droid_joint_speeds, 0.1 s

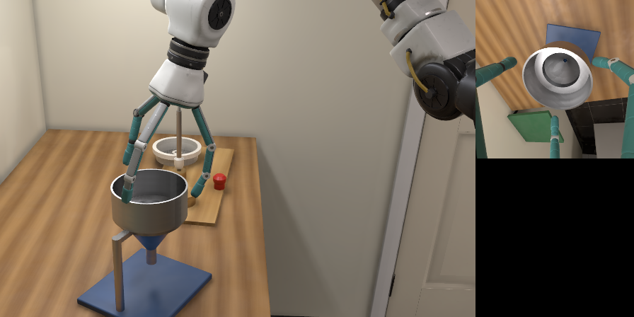R joints -4 133 -2 108 -62 54 102, 520 -406 210, 26 -10 -96, -10 99 -13, 139, tips 0 -76 199, 65 38 200, -66 38 199. Torso joints 267. Base. Camera 849 322 617, -51 -75 -41, -84 55 5

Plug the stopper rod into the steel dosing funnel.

[0.55, 0.10, -0.22, 0.28, -0.21, -0.08, 0.33, 0.28, 0.000, 0.060, 0.000, -0.050, -0.030, 0.000, 0.050, -0.030, 0.000, 0.000, 0.000, 0.000, 0.00]
